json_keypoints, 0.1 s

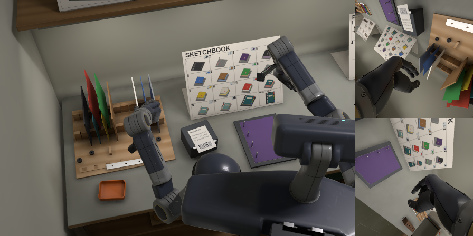R 621 19 290, -10 -65 -75, 73 47 -50, 9, tips 15 30 124, 15 64 126, 6 44 74, -10 40 66, -21 39 60. L 439 549 260, 65 67 -36, -47 73 50, 12, tips 15 -34 124, 24 -60 126, 7 -61 125, -10 -41 66, -21 -39 60. Base. Camera -494 141 1422, 61 18 -77, 23 -97 -4
{"right": {"points": [633.1, 97.2, 379.9, 610.8, 12.3, 296.8, 631.9, 26.0, 282.3], "thumb": [14.9, 29.6, 124.2], "index": [15.2, 63.6, 125.5], "middle": [6.4, 43.8, 74.1], "ring": [-9.6, 40.0, 66.2], "little": [-21.3, 39.3, 59.6]}, "left": {"points": [361.1, 468.8, 303.1, 431.7, 560.6, 267.8, 446.6, 537.6, 251.9], "thumb": [15.3, -33.6, 124.2], "index": [23.7, -60.2, 125.6], "middle": [6.8, -60.5, 124.7], "ring": [-9.7, -40.6, 66.5], "little": [-21.4, -39.2, 59.8]}, "base": [0.0, 0.0, 0.000]}

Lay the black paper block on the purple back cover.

{"right": {"points": [632.9, 97.2, 379.9, 610.6, 12.3, 296.9, 631.8, 26.0, 282.3], "thumb": [14.9, 29.9, 124.2], "index": [15.5, 63.7, 125.7], "middle": [6.4, 43.7, 74.1], "ring": [-9.6, 40.0, 65.8], "little": [-21.1, 39.3, 59.7]}, "left": {"points": [349.6, 521.3, 300.1, 418.7, 611.7, 258.9, 434.7, 587.7, 245.3], "thumb": [15.8, -33.6, 124.2], "middle": [6.8, -60.6, 124.7], "ring": [-9.8, -40.7, 66.6], "little": [-21.3, -39.2, 59.8]}, "base": [0.1, -0.2, 0.000]}
